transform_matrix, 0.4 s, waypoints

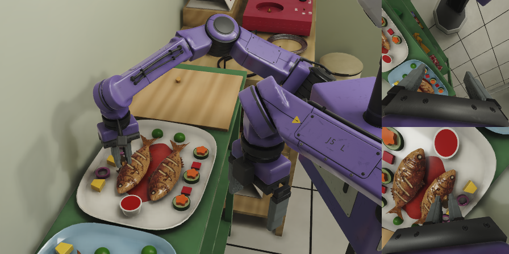R 592 -244 77, -1 0 -100, 97 24 -1, 19. L 370 139 266, 0 0 -100, -37 93 0, 94. Base. Camera 589 638 844, -16 -78 -61, -98 21 0
right matrix: -0.245 0.970 -0.010 0.592 0.970 0.244 -0.004 -0.244 -0.002 -0.010 -1.000 0.077; gripper: 0.019
left matrix: -0.927 -0.375 0.003 0.370 -0.375 0.927 0.005 0.139 -0.004 0.004 -1.000 0.266; gripper: 0.094
base: 0.000 0.000 0.000

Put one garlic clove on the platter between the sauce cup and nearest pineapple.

right matrix: 0.034 0.999 -0.003 0.637 0.999 -0.034 -0.004 -0.163 -0.004 -0.003 -1.000 0.051; gripper: 0.018
left matrix: -0.927 -0.375 0.002 0.370 -0.375 0.927 0.004 0.139 -0.003 0.003 -1.000 0.266
